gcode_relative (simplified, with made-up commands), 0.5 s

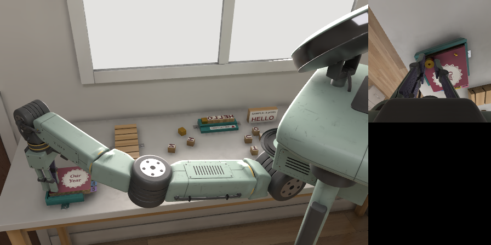R 804 314 61, 0 0 -100, 41 -91 0, 20. Base. Camera 81 703 815, 44 -68 -58, -83 -56 2

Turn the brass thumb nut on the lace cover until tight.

G91 G1 X0.2 Y-0.4 Z-0.1 A0.0 B0.0 C25.4 S35.1
